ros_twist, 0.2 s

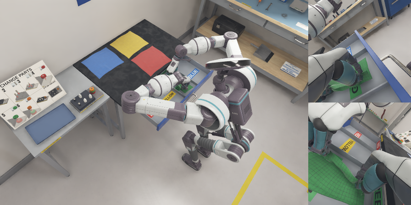R 593 -111 758, 1 0 -100, 0 100 0, 0, tips 22 44 154, 30 63 155, 7 63 154. L 430 -82 768, 1 -1 -100, -1 100 -1, 0, tips 24 -60 151, 30 -79 154, 6 -63 153. Base. Camera -5 928 2158, 31 -44 -84, -75 -66 7

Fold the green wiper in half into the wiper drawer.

right_twist: {linear: {x: 0.002, y: 0.011, z: 0.000}, angular: {x: 0.00, y: 0.00, z: 0.00}}
right_gripper: {position: 0.000}
right_thumb: {thumb_x: 0.000, thumb_y: 0.000, thumb_z: 0.000}
right_index: {index_x: 0.000, index_y: 0.000, index_z: 0.000}
right_middle: {middle_x: 0.000, middle_y: 0.000, middle_z: 0.000}
left_twist: {linear: {x: 0.001, y: 0.007, z: 0.000}, angular: {x: 0.00, y: 0.00, z: 0.00}}
left_gripper: {position: 0.000}
left_thumb: {thumb_x: 0.000, thumb_y: 0.000, thumb_z: 0.000}
left_index: {index_x: 0.000, index_y: 0.000, index_z: 0.000}
left_middle: {middle_x: 0.000, middle_y: 0.000, middle_z: 0.000}
cmd_vel: {linear: {x: 0.000, y: 0.000}, angular: {z: 0.00}}
